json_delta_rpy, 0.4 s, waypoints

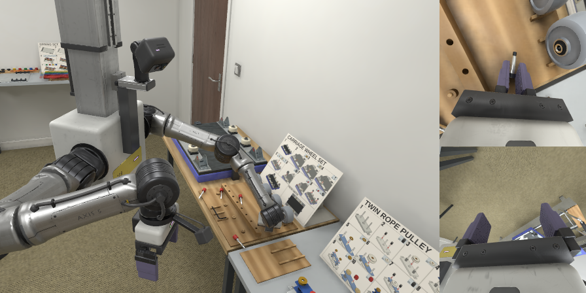R 406 -448 437, 0 0 -100, 0 -100 0, 94. L 627 202 26, -5 63 -77, 100 8 1, 15. Base. Camera 602 -872 932, -18 87 -46, 97 23 7

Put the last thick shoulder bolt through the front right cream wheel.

{"right": {"position": {"x": -0.2, "y": -0.2, "z": 0.3}}, "left": {"position": {"x": -19.0, "y": 36.6, "z": 30.0}, "rotation": {"roll": -5.4, "pitch": -0.5, "yaw": -0.1}, "grip": 0.00}, "base": {"forward": -0.3, "left": 0.3, "turn_left": 0.0}}
